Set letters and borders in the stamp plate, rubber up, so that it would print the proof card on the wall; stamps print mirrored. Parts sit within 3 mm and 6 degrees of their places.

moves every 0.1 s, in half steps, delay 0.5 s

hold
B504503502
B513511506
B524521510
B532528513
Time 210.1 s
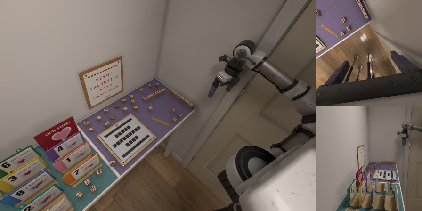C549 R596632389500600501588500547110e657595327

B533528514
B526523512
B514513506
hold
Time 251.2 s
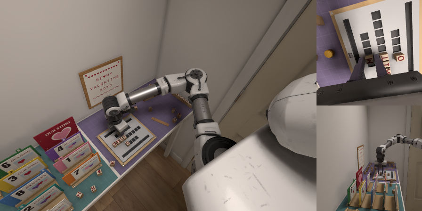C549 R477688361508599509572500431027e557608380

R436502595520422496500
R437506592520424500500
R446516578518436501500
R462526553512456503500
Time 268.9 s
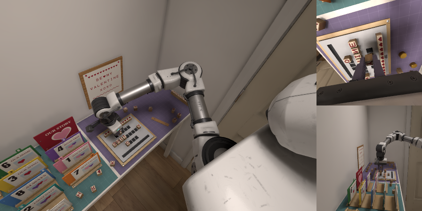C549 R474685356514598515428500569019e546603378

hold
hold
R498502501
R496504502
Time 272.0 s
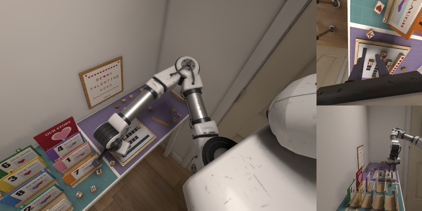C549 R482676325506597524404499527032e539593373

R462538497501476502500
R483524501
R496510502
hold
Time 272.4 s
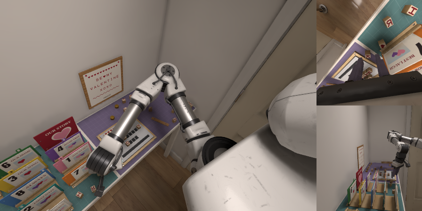C549 R471678310493596527403500475032e521600369

hold
hold
R500516500
R500532500
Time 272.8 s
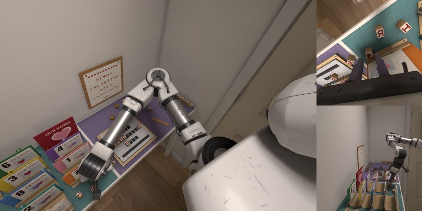C549 R462686309487596526411500455032e516605367

R500534500
R500526500500500500468
R500514500
hold
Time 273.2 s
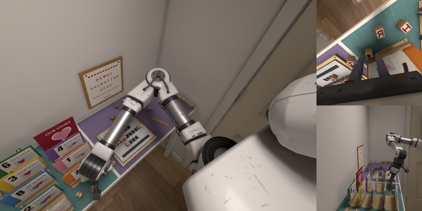C549 R462687309487596526411500455032e516606367

hold
hold
hold
R503496501500498500500
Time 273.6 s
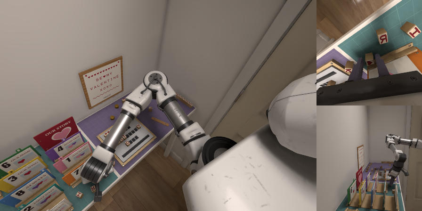C549 R462693309487596526411500455032e514608367

R509472507500488500500
R520444515500476500500
R535428531500454500500
R549428542500434500500
R553440553497422499500
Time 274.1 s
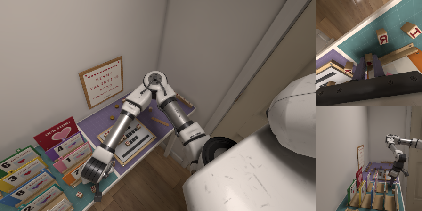C549 R462693309487596526411500455019e515609367

R549456559497420499500
R544476566500418500500
R535492570500418500500
R524500577500422500500
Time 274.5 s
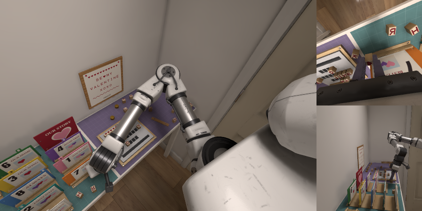C549 R468681314481596522425500434019e525602371

R518502582500424500500
R511504587500422500500
R505506593500422500500
R500506596500424500500
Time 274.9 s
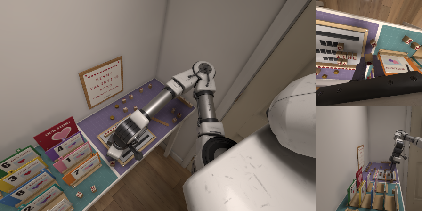C549 R479673329471596506481500402019e567600378

R497506595501428502500
R496506578501442502500
R497504549500462500500
R499516522502480499500
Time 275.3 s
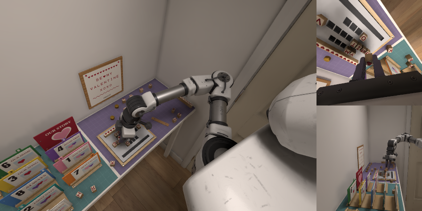C549 R482674347473596490535500406019e584609377

R499538507
R498554501
R497556499
R500544500
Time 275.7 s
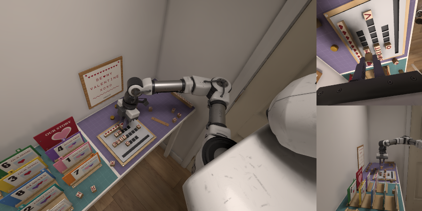C549 R481675363479596480568500427019e584615378

R500522500
R500506500
hold
hold
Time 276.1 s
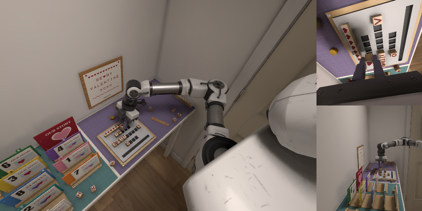C549 R481685364480596479572500431019e583621378

hold
R500508500
R500514500
R500518500
R500518500
R500512500
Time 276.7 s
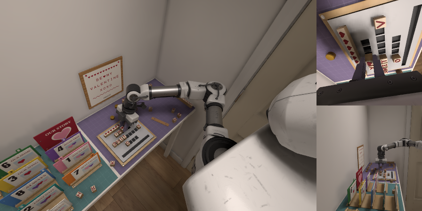C549 R481688364480596479572500431019e583622378

hold
hold
R500502500500500500510
R500502500500500500508
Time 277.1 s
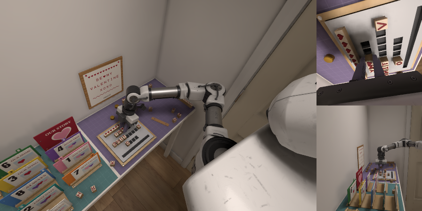C549 R481691364480596479572500431019e582624379

hold
hold
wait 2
R500484500
R500456500
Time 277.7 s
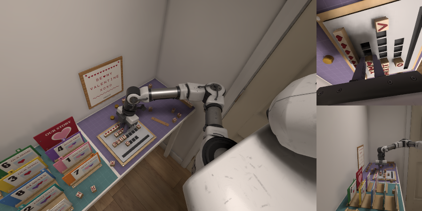C549 R481692364480596479572500431024e582624378

R503446507498504501505
R510460524498512501500
R520476550499524503500
R531484582497538503500
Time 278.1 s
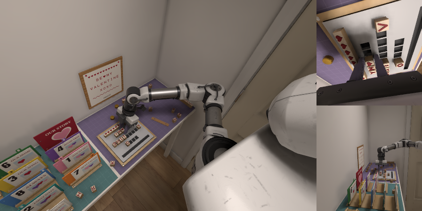C549 R481692364480596479572500431027e582624378

R538488603495550504500
R542490613496554506500
R544492616498556505500
R544494618500556504500
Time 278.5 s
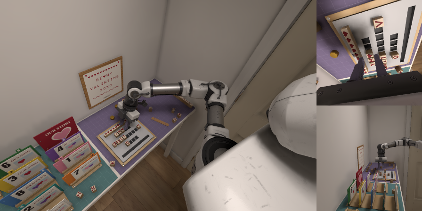C549 R482682367478595480568500426027e587620377

R544496618501556506500
R544498616501556506500
R544502616501558506500
R544504618502558506500
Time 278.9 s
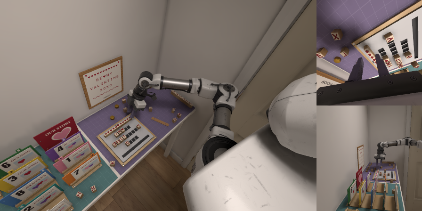C549 R491680389469594487537500407032e597620373

R544506618502556506500
R542508617503556507500e496510502
R541510615505554507500e488514507
R541512611504552505500
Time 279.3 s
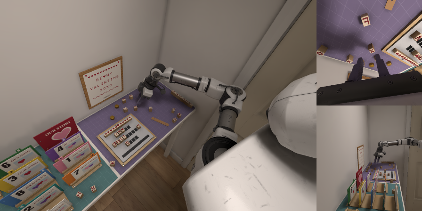C549 R499679411463593499502500400032e602620371

R533514592503544503500
R521528565503532503500
R510526537503518501500
R504518514
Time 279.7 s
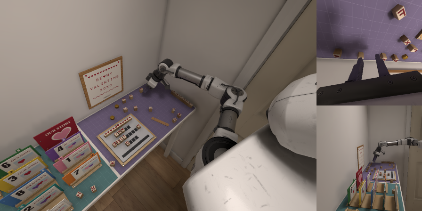C549 R510681439462591518456499410032e602622371

R501508502502502499500
hold
hold
hold
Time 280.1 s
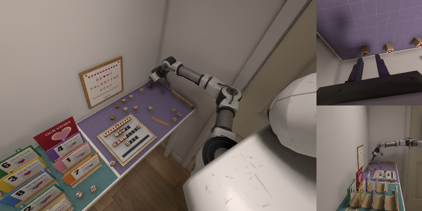C549 R516684455466589529434499425032e598623373

R498516501
R498532501
R498534501
R498524501500500500468
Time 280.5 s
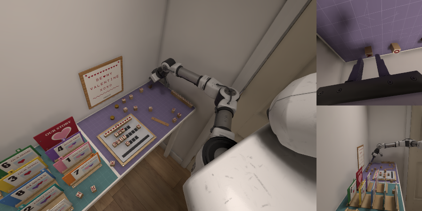C549 R517687457467589531432500427032e598624373

R500514500
hold
hold
hold
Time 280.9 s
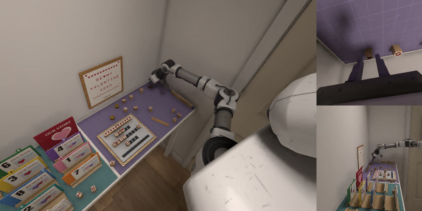C549 R517691457467589531432500427032e597627373

hold
R500496500
R499472498500502500500
R500444489500506500500
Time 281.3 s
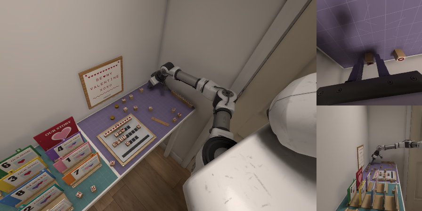C549 R517694457467589531432500427020e597628374

R495426463500518500500
R489426433500532500500
R480438404497548499500
R477456381497558499500
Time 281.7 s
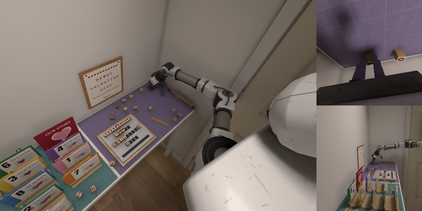C549 R516693457467589531432500427019e597627373

R475476371499564498500
R475490371499566498500
R475496371497566499500e457468512
R475500371497566499500
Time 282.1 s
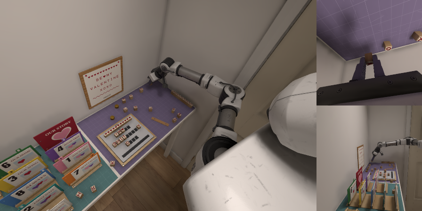C549 R515680450471589536423500437019e601617371

R473502372499566498500
R473504372499566498500
R472508370499566498500
R473510372499564498500
